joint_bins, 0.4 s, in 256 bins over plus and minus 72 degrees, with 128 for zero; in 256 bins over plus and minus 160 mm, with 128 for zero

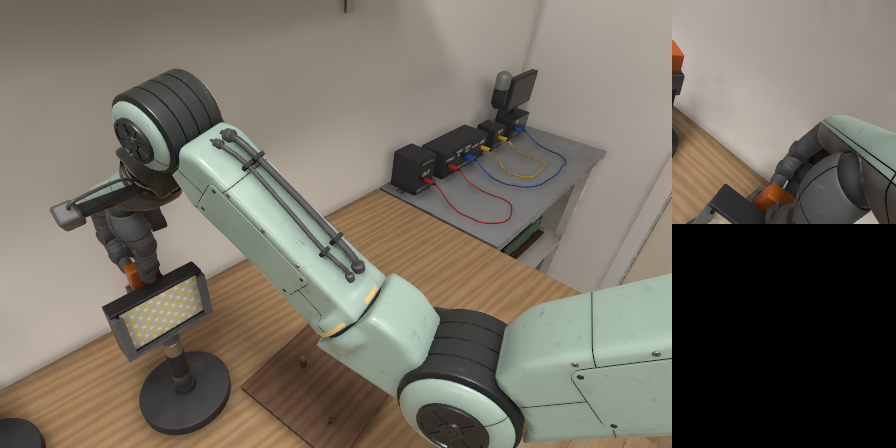R joints -9 39 89 -10 -92 13, 776 100 265, 1 0 -100, 99 -11 1, 14, tips 20 39 148, 30 73 150, 8 72 150, -14 51 67. Torso joints 769. Base. Camera 336 297 641, 45 -67 -59, -82 -58 3

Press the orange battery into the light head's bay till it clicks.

128 129 128 128 127 128 0 128 128 128 128 128 128 128 128 128 128 128 128 128 128 128 128
